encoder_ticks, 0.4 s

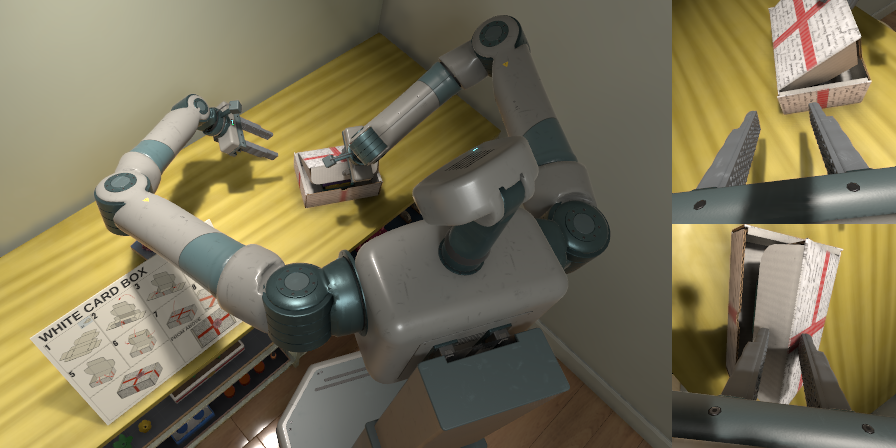R joints 97 12 -128 115 51 -66 31, 582 -41 141, 45 -3 -89, 89 -4 45, 35. L joints 70 39 -90 72 126 -54 -81, 692 140 141, 0 -72 -69, -100 5 -5, 57. Torso joints 849. Base. Camera -229 350 1367, 45 -22 -86, -30 -95 8
3147,2189,597,3355,2632,1296,2399,35,2848,2487,1023,2864,3482,1436,1122,57,849,0,0,2048

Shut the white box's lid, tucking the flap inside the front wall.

3139,2184,593,3366,2600,1279,2426,33,2848,2487,1023,2863,3482,1436,1122,57,849,0,0,2048
